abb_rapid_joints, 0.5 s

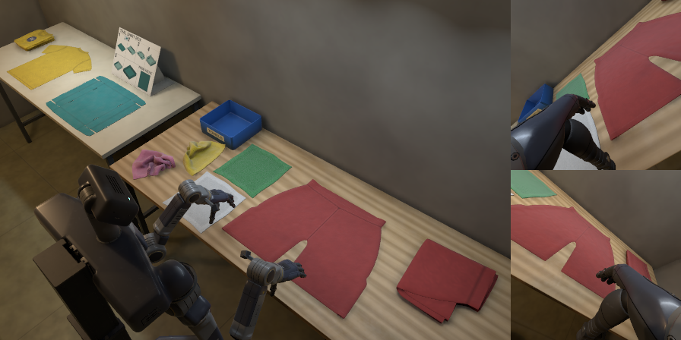R joints 78 40 -60 124 41 -98 11, 414 -311 969, 0 0 -100, 100 0 0, 96, tips 15 -12 123, 21 106 124, 4 106 125, -13 107 122, -28 104 102. L joints -13 28 -7 109 -9 -101 15, 491 95 947, 0 0 -100, -100 0 0, 96, tips 15 12 123, 21 -106 124, 4 -106 125, -13 -107 122, -28 -104 102. Torso joints 576. Base. Camera -187 -877 2305, 48 53 -69, 70 -71 -6
T_ROB_R: MoveAbsJ [77.6,40.1,-60.3,123.5,41.2,-97.5,11.4], vmax, fine, tool0;
T_ROB_R: g_MoveTo 96.0;
T_ROB_R: Set_thumb [14.9,-12.0,123.1];
T_ROB_R: Set_index [21.1,105.6,124.2];
T_ROB_R: Set_middle [3.9,106.3,125.3];
T_ROB_R: Set_ring [-12.6,106.7,121.6];
T_ROB_R: Set_little [-28.2,104.3,102.2];
T_ROB_L: MoveAbsJ [-13.0,27.9,-6.6,109.0,-8.9,-101.5,15.3], vmax, fine, tool0;
T_ROB_L: g_MoveTo 96.0;
T_ROB_L: Set_thumb [15.0,12.0,123.1];
T_ROB_L: Set_index [21.1,-105.7,124.2];
T_ROB_L: Set_middle [4.0,-106.2,125.3];
T_ROB_L: Set_ring [-12.6,-106.9,121.5];
T_ROB_L: Set_little [-28.2,-104.4,102.2];
Set_torso [576.1];
Set_base [0.0,0.0,0.0];

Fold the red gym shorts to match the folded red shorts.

T_ROB_R: MoveAbsJ [78.0,39.9,-60.4,123.7,41.2,-97.5,11.2], vmax, fine, tool0;
T_ROB_L: MoveAbsJ [-13.1,27.9,-6.7,109.2,-9.0,-101.6,15.4], vmax, fine, tool0;
Set_base [104.8,109.1,-6.3];
